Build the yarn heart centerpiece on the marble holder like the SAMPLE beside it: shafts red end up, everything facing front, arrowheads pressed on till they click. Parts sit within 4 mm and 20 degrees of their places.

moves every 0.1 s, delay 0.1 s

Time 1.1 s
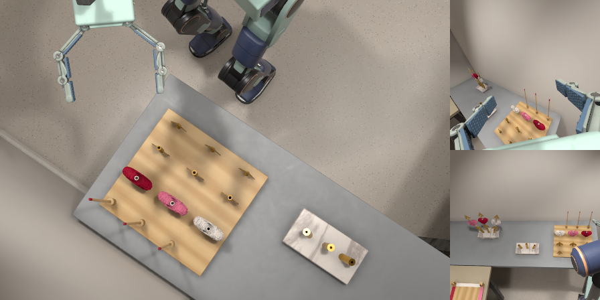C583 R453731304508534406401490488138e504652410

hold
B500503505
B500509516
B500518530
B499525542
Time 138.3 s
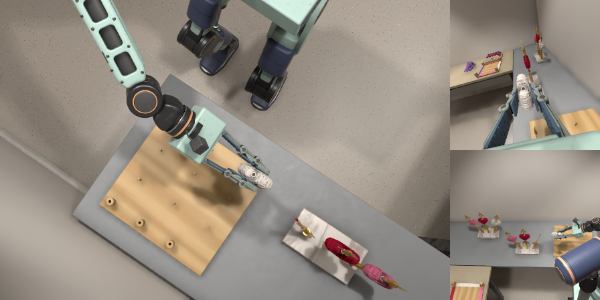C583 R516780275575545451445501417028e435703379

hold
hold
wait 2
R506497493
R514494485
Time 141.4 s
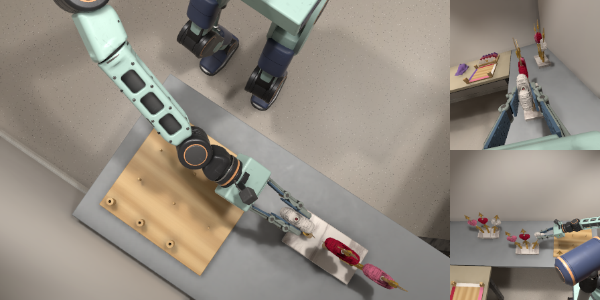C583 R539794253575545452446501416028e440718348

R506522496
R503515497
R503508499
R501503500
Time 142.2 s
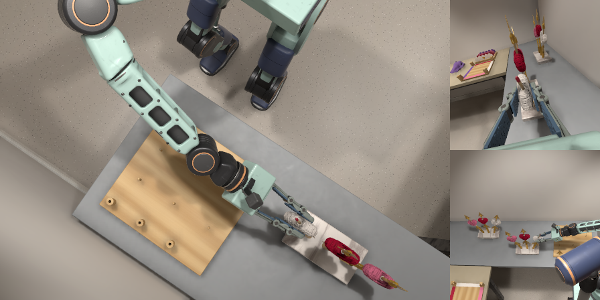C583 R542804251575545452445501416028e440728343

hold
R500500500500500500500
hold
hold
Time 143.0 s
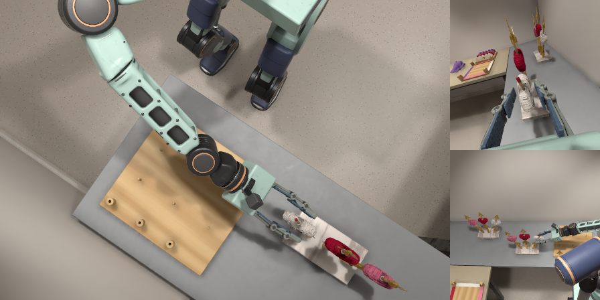C583 R542804251575545452445501416049e440727344

R472485520e488482530
R469490525501500502500e490481531
R468501528502500503500
R472516529504500506500
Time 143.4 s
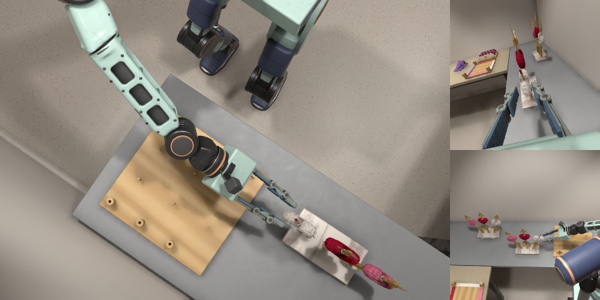C583 R530799259574546452445501416036e436719356

R476528530506500508500
R479534529507501509500
R481534528507501509500
R483531525506501509500
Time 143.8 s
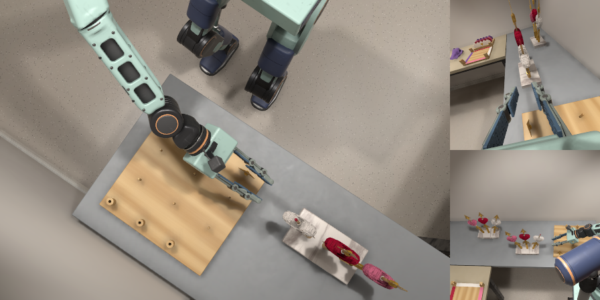C583 R519809272568557455444501417036e435713363

R485527522506500508500
R488521517505500506500
R491516513503500504500
R494511509502500503500
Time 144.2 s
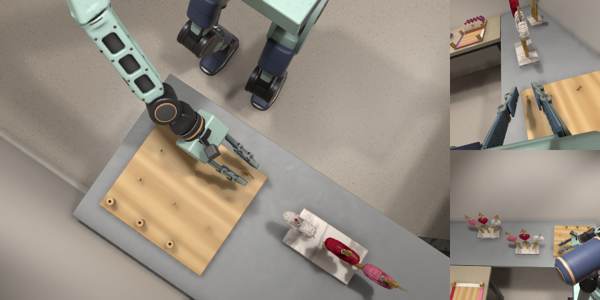C583 R512820282561567459443502418036e436709363

R496507505502500502500
R499503502
hold
hold
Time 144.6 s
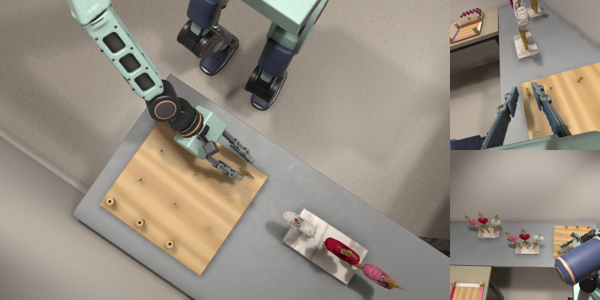C583 R510824284559570460443502418036e437709363

R500500500
hold
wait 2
R503507498500500501500
R506516496
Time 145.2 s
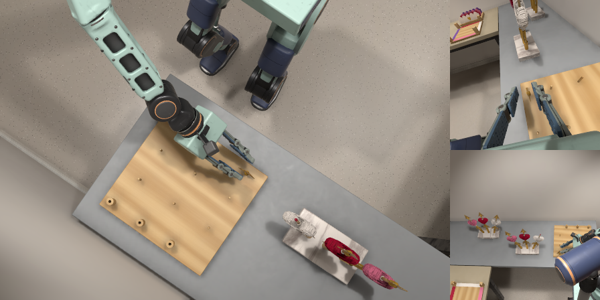C583 R510824284559570460443502418036e437709362

R508523494
R507526494
R506524496
R504520497499500501500
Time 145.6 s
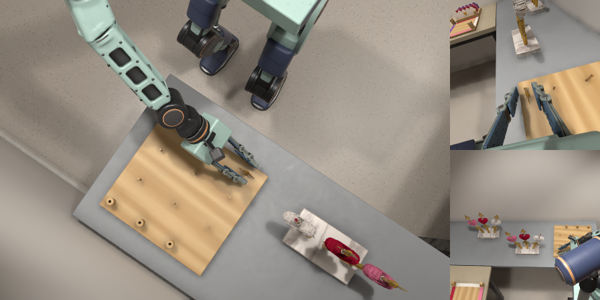C583 R514834282559571461443502418036e436717357

R501513499
R500508500
R500504500
hold
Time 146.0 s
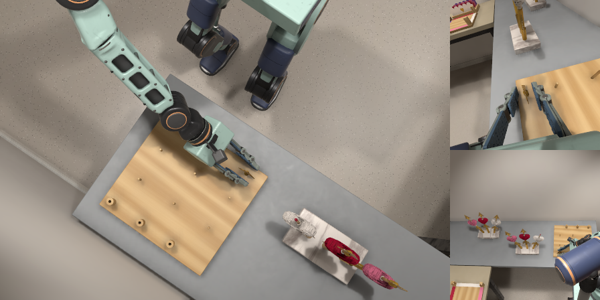C583 R514840282558571460443501418036e435724355

hold
R500500500500500500464
hold
hold
hold
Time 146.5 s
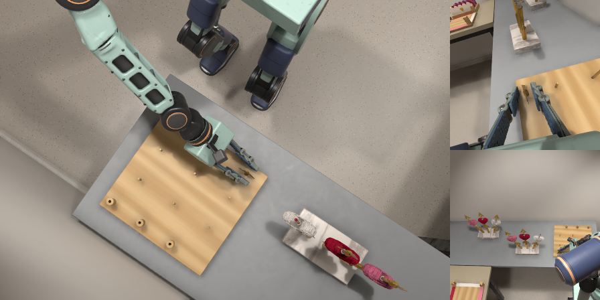C583 R514840282558571460443500418026e435724355

hold
hold
hold
hold
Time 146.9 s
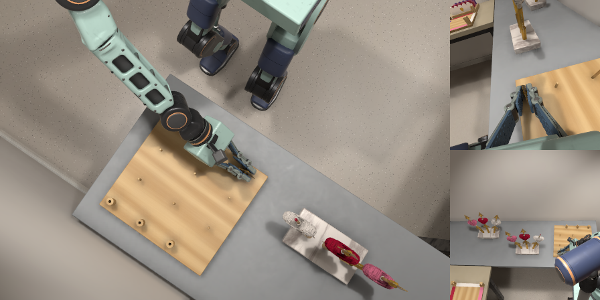C583 R514840282558571460443500418011e435724355

R500489500
R501478500
R501467499
R502458495500500498500
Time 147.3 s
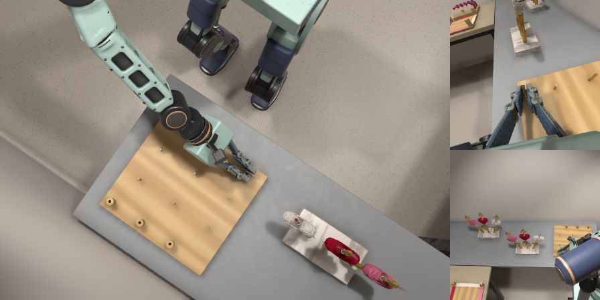C583 R515835282558571460443500418011e436719356

R503452489497499495500
R504450484494499491500
R505449481493499489500e492500522
R505449479493499489500e491504520
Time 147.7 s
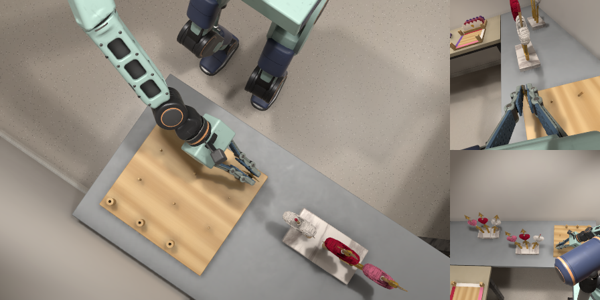C583 R516815278563565458444501417011e438707361

R505454480493500490500e493505515
R505459482494500490500e494506511
R504467485495500492500e494508508
R503473488496500494500e495507506
